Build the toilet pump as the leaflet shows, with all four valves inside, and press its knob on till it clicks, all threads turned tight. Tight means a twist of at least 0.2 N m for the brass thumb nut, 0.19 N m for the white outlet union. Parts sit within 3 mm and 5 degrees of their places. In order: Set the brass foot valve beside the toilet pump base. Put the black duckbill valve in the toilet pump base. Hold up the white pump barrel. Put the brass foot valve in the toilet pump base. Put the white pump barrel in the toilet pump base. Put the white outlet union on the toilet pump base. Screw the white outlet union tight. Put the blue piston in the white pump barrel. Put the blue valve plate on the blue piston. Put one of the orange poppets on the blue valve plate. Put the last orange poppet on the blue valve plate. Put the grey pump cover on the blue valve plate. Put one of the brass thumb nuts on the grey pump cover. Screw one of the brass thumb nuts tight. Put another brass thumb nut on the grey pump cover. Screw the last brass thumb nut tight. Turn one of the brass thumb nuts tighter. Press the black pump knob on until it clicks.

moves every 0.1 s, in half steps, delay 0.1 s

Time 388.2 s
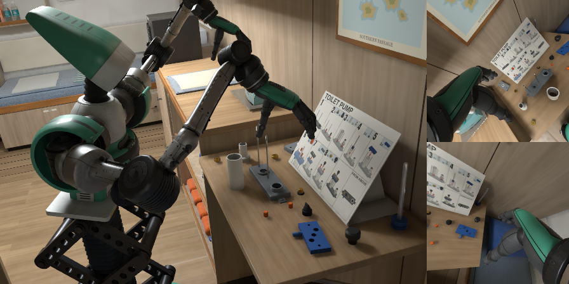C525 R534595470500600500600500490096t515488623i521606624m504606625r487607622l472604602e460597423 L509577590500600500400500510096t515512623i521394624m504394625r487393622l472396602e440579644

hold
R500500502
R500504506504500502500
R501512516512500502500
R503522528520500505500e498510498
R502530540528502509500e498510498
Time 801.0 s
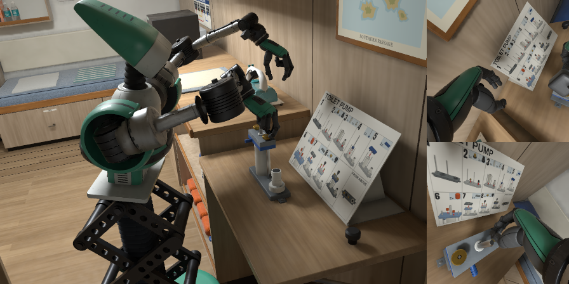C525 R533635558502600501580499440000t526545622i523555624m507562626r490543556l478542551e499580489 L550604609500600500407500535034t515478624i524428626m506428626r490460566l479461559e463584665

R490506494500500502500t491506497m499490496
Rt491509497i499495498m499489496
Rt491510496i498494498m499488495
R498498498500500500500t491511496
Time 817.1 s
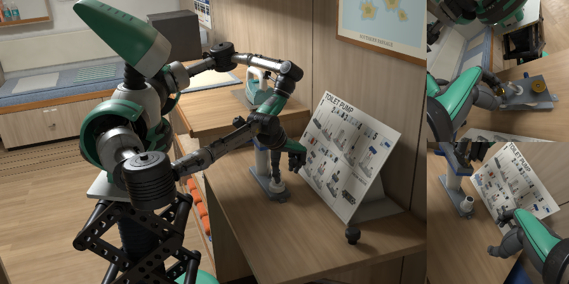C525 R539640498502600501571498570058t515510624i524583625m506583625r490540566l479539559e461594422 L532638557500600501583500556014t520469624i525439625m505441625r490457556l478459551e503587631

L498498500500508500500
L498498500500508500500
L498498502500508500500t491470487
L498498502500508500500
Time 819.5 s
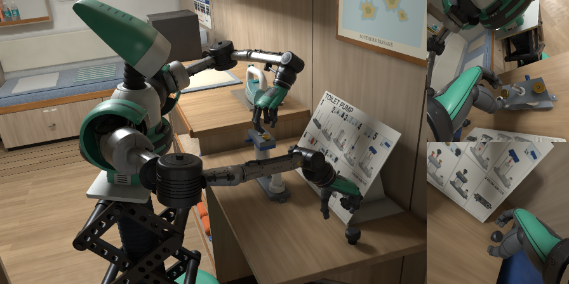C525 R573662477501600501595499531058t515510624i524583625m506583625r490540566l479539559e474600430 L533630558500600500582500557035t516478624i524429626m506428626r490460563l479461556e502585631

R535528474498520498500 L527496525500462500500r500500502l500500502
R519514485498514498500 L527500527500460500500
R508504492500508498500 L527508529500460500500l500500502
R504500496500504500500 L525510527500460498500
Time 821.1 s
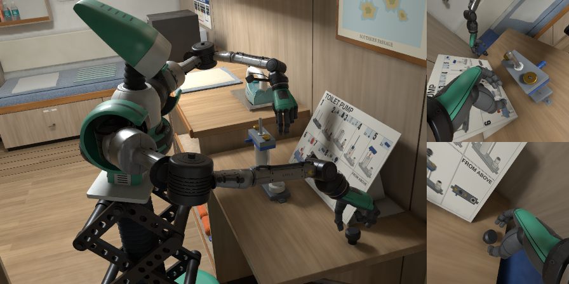C525 R580668472501600501598499517058t515510624i524583625m506583625r490540566l479539559e479602434 L548645579500600500482500598035t516478624i524429626m506428626r490460566l478461559e482589656

L501542530502460500500
L501544530500462500500
L499546528500464500500
L499542524500468498500
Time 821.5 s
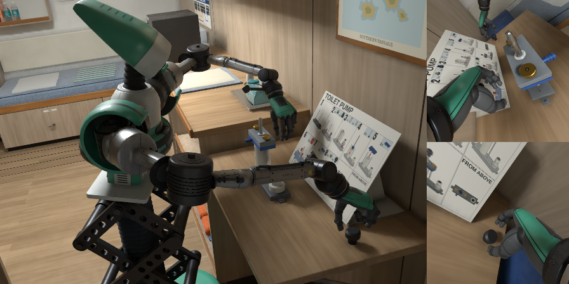C525 R580668472501600501598499517058t515510624i524583625m506583625r490540566l479539559e479602434 L548654585500600500456500590035t516478624i524429626m506428626r490460566l478461559e476592660

L499532518500476500500
L501522512500484500500
L502512506
L502506502500496500500e500494500
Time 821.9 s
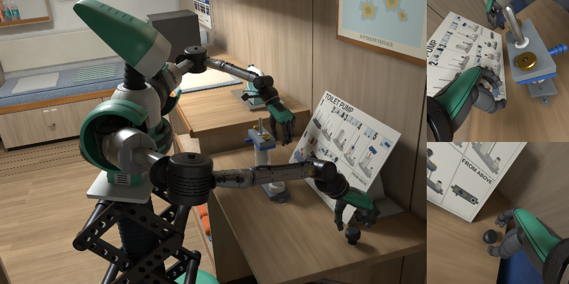C525 R580668472501600501598499517058t515510624i524583625m506583625r490540566l479539559e479602434 L548659587500600500446500584035t516478624i524429626m506428626r490460566l478461559e474594662

hold
hold
hold
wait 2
R500514498t500506500i500494500m500495500
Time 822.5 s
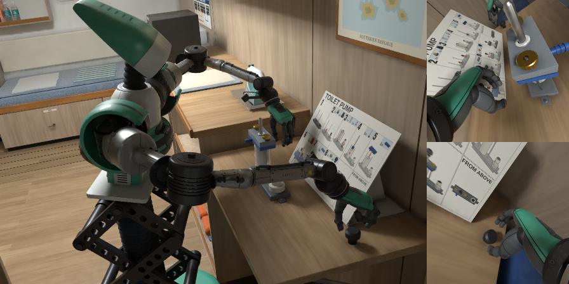C525 R580668472501600501598499517058t515510624i524583625m506583625r490540566l479539559e479602435 L548659588500600500445500583035t516478624i524429626m506428626r490460566l478461559e474593662

R498528498t500512500i500488500m500489500
R498536500t500512500i500488500m500488500
R498530500t500511500i500489500m500488500
Rt500510500i500489500m500488500
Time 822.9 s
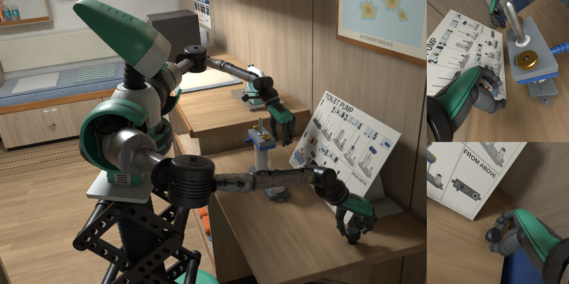C525 R580673472501600501598499517036t515520624i524572625m506572625r490540566l479539559e479604435 L548659588500600500445500583035t516478624i524429626m506428626r490460566l478461559e474593662

Rt500499500i500501500m500499500
R498504498t501514496i499495498m500495497r500500499l500500499
Rt503530490i498489496m500489494r500500497l500500497
Rt504539485i498482494m499483492l501500497
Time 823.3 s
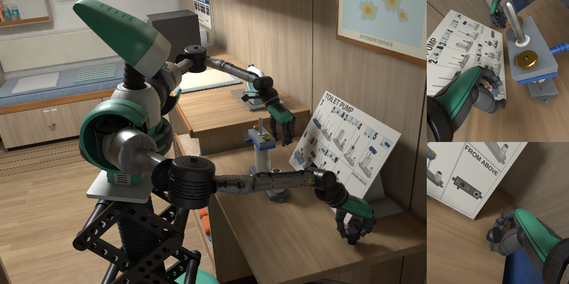C525 R580674472501600501598498517033t515522624i524570625m506570625r490540565l479539558e479605435 L548659588500600500445500583035t516478624i524429626m506428626r490460566l478461559e474593662

Rt504536486m499483493r500500497
Rt504537486i497480494m499481493r500500497l501501497
hold
Rr500500497
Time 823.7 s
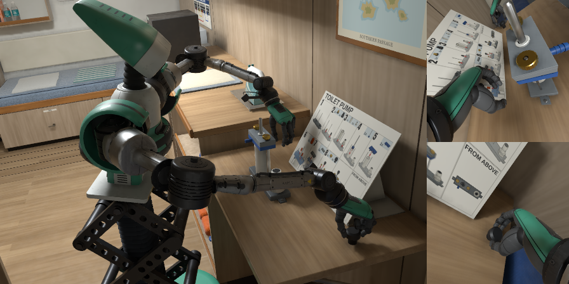C525 R580674472502600501598498517031t516523624i524570625m505569625r490540561l479540555e479605435 L548659588500600500445500583035t516478624i524429626m506428626r490460566l478461559e474593662

Rr500500497l500500498
hold
hold
Rt503537485r500501498l500501498
hold
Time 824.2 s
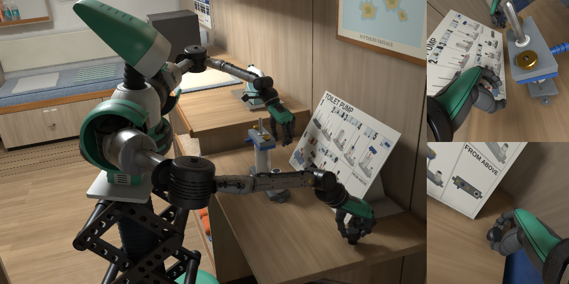C525 R580674472502600501598498517031t516523624i524570625m505569625r490541557l479541551e479605435 L548659588500600500445500583035t516478624i524429626m506428626r490460566l478461559e474593662

hold
R500486500r499501499l500501499
R500468502
R495448518500496500500
R484440537500494500500r500502499
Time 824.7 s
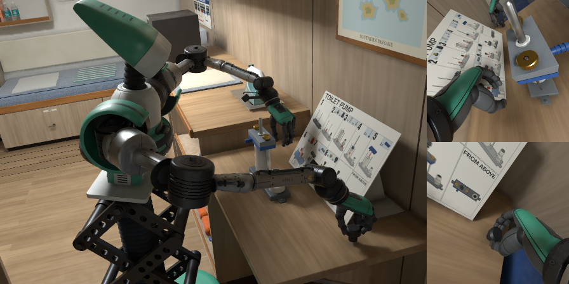C525 R579669473501600501598499518031t516523624i524570625m505569625r490542556l478542551e478603434 L548659587500600500445500583035t516478624i524429626m506428626r490460566l478461559e474593662

R473436563500492500500e496468496
R462442578500490500500
R456448590500488500500
R454452594500488500500
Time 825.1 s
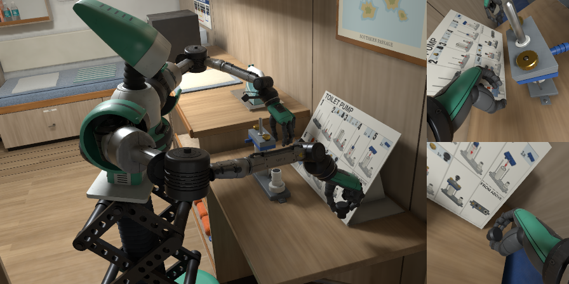C525 R572658487502600500597498524031t516523624i524570625m505569625r490543556l478542550e478598434 L548659588500600500445500583035t516478624i524429626m506428626r490460566l478461559e474593662

R451450596500488502500
R452452594500490502500e513474515
R452450594500490500500e515470519
R452450592500488500500e517474521
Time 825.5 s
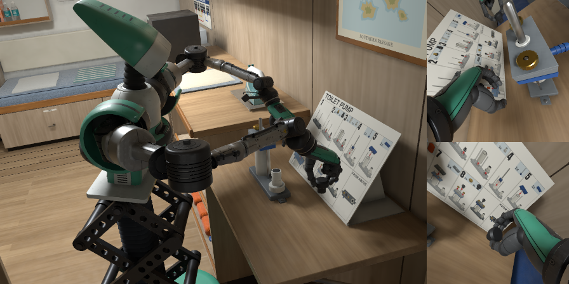C525 R564649504502600500595499531031t516523624i524570625m505569625r490543556l478542550e479595435 L548659588500600500445500583035t516478624i524429626m506428626r490460566l478461559e474593662

R452446590500486502500e521474527
R452446590500488502500e521470529
R454442590500488500500t502537486i498479494
R454442588502488500500
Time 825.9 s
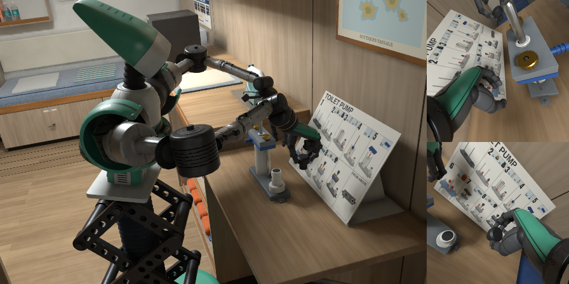C525 R554639522501600500592499538031t516523624i524570625m505569625r490543556l478542550e483589440 L548659587500600500445500583035t516478624i524429626m506428626r490460566l478461559e474593662

R454438586502486502500
R456436586500486502500
R456438588500486500500e524462551
R456440590500488500500e520460553
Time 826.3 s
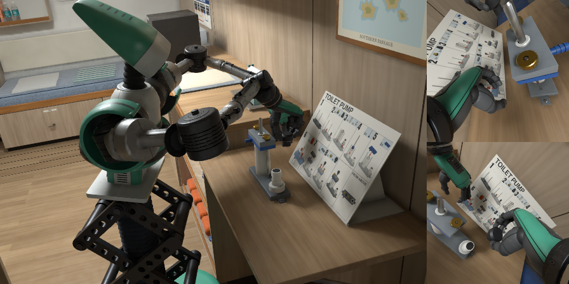C525 R544625542501600500588499548031t514523624i525569625m505569625r490543556l478542550e488581450 L548659587500600500445500583035t516478624i524429626m506428626r490460566l478461559e474593662

R456444590500488500500e521466561
R456446592500488500500e519468563
R456462586502490500500e517474563
R460474576502492500500e511476555
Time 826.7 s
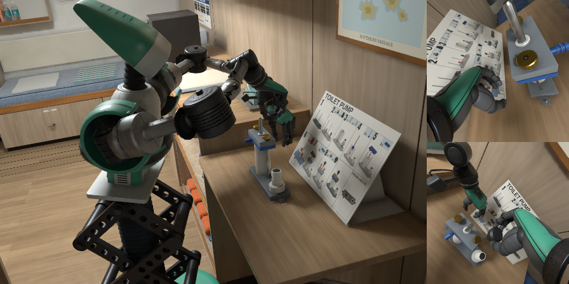C525 R536616558501600500584499554031t514523624i525569625m505569625r490543556l478542550e492576460 L548659588500600500445500583035t516478624i524429626m506428626r490460566l478461559e474593662

R467490557
R476496537500496500500
R487498517
R494500508
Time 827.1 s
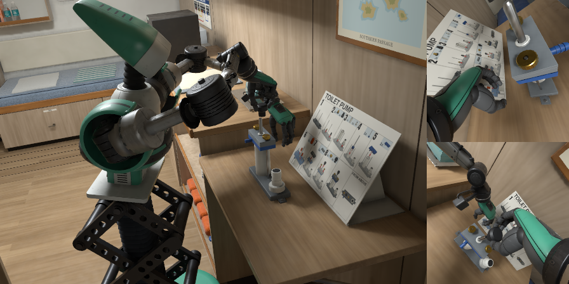C525 R529614568501600500582499557031t514523624i525569625m505569625r490543556l478542550e494572469 L548659588500600500445500583035t516478624i524429626m506428626r490460566l478461559e474593662

hold
Rt505537485
hold
hold
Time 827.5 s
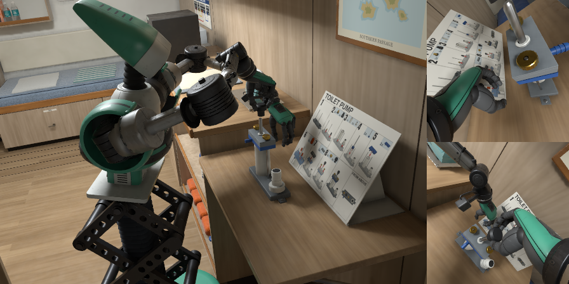C525 R529614569501600500582499557031t514523624i525569625m505569625r490543556l478542550e494572470 L548659588500600500445500583035t516478624i524429626m506428626r490460566l478461559e474593662

hold
R498500500
R496504500502500498500
R496508500502500496500
R496512500
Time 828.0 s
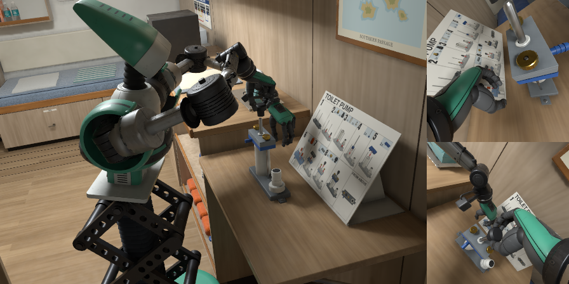C525 R529614569501600501582499557031t514523624i525569625m505569625r490543556l478542550e494573469 L548659588500600500445500583035t516478624i524429626m506428626r490460566l478461559e474593662

R498512500
R500510500
R500510500
R500510500
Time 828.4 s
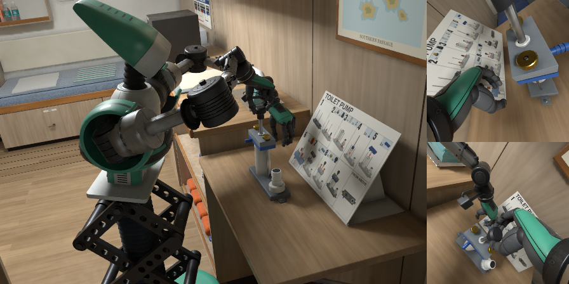C525 R529617569502600501582497557031t514523624i525569625m505569625r490543556l478542550e494574469 L548659588500600500445500583035t516478624i524429626m506428626r490460566l478461559e474593662

R500510500
R500510500t505537486i496479493
R500510500
R500512500
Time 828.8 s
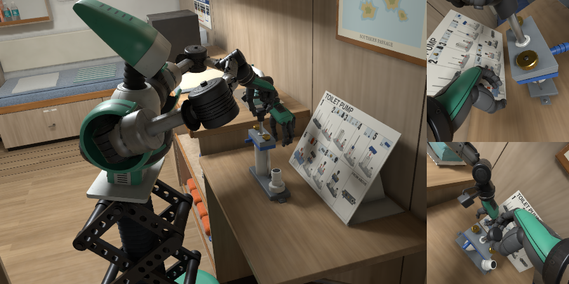C525 R529619569502600501582497557031t515523624i524569625m505569625r490543556l478542550e494574469 L548659588500600500445500583035t516478624i524429626m506428626r490460566l478461559e474593662

R500508500
R498506498
hold
hold
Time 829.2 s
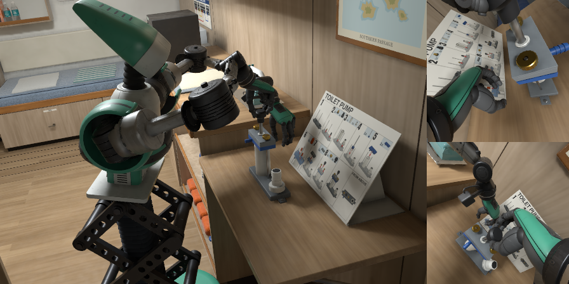C525 R529620569502600501582497557031t515523624i523569625m505569625r490543556l478542550e494575469 L548659588500600500445500583035t516478624i524429626m506428626r490460566l478461559e474593662

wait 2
R500504500
R500506500
R500508500
R500510500
R500512500
R500514500
R500516500
R500518500
R500520500
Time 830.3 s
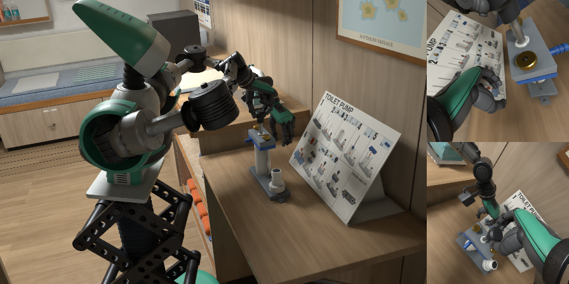C525 R528620569503600502582497557031t515523624i523569625m505569625r490543556l478542550e494575468 L548659587500600500445500583035t516478624i524429626m506428626r490460566l478461559e474593662

R500522500
R500524500t503537485m501483493
R500526500t504538485i499481494m501482493
R500528500
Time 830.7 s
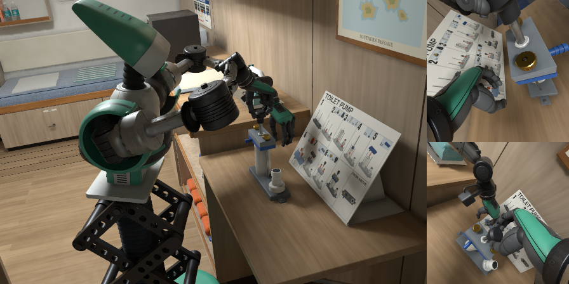C525 R528621569503600502582496557031t515523624i523569625m506569625r490543556l478542550e495576468 L548659587500600500445500583035t516478624i524429626m506428626r490460566l478461559e474593662

R500530500
R502500502
hold
R502502502500500500500
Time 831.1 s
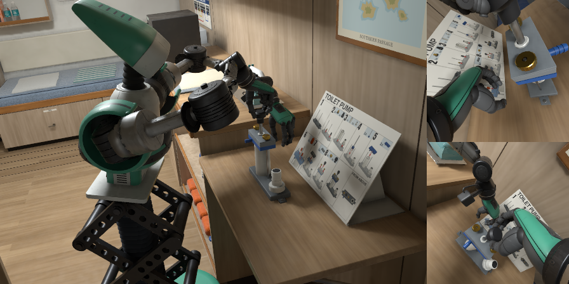C525 R529620569502600501582498557031t515523624i525569625m507569625r490543556l478542550e495576469 L548659587500600500445500583035t516478624i524429626m506428626r490460566l478461559e474593662

hold
hold
hold
Rt502520495i498490498m499490497 L495486514
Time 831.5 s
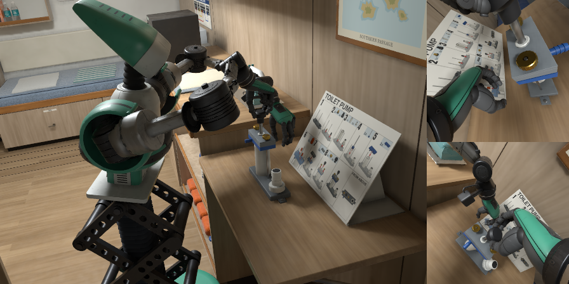C525 R529620569502600502582497557031t515523624i525569625m507569625r490543556l478542550e495576469 L548659588500600500445500583035t516478624i524429626m506428626r490460566l478461559e474593662

Rt500499500i500499500m500499500 L487468529
R498502500i500501500m500501500 L478446549
Rt500499500i500502500m500502500 L471430561
Rt500499500i500502500m500502500 L469420571
